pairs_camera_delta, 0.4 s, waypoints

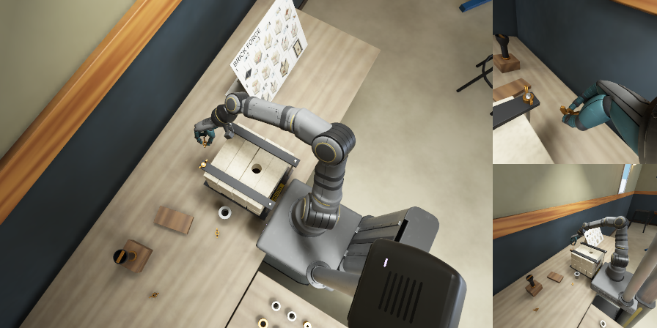R -145 -76 1070, -8 62 78, -98 -18 5, 5, tips 14 26 105, 13 50 105, 5 38 53. Base. Camera 1243, 0 -27 -96

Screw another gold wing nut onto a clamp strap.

position x=+80 y=-72 z=-8 rotation rx=-0.2 ry=-1.6 rz=-5.3 grip=-5 thumb thumb_x=+1 thumb_y=+11 thumb_z=-3 index index_x=+2 index_y=-10 index_z=-4 middle middle_x=+0 middle_y=+0 middle_z=+0 | base forward=+0 left=+0 turn_left=+0.0
